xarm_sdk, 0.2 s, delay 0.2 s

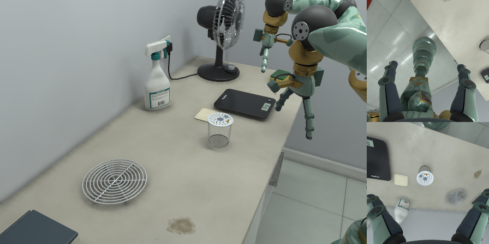R 239 -368 292, 14 0 -99, 46 88 6, 83, tips 0 -73 80, 0 73 80. L 354 -51 328, 0 0 -100, 0 -100 0, 83, tips 0 50 96, 0 -49 97. Camera 694 352 643, -25 -80 -55, -95 30 0
right.set_servo_cartesian([238.8, -368.3, 292.2, 176.5, 7.1, 152.0])
right.set_gripper_position(850)
right.move_thumb(0.0, -72.6, 79.5)
right.move_index(0.0, 73.1, 79.6)
left.set_servo_cartesian([354.3, -50.7, 328.2, -179.9, 0.1, 0.0])
left.set_gripper_position(850)
left.move_thumb(0.0, 49.7, 96.4)
left.move_index(0.0, -49.3, 96.7)

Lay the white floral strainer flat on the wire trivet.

right.set_servo_cartesian([249.3, -395.3, 285.6, 162.6, 8.5, 111.3])
right.move_thumb(0.0, -73.4, 79.6)
right.move_index(0.0, 72.6, 80.2)
left.set_servo_cartesian([354.4, -50.7, 328.2, -179.9, 0.1, 0.0])
